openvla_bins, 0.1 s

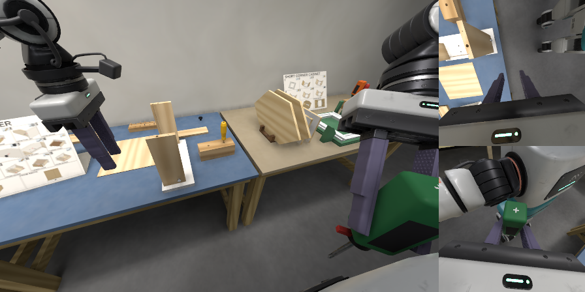R 202 103 178, -27 96 -6, -93 -24 29, 42. L -266 27 361, 0 77 64, 29 61 -74, 44. Base. Camera 557, 0 -77 -64

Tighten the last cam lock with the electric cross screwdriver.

128 136 134 128 128 128 63 128 136 134 128 128 128 87 128 128 128
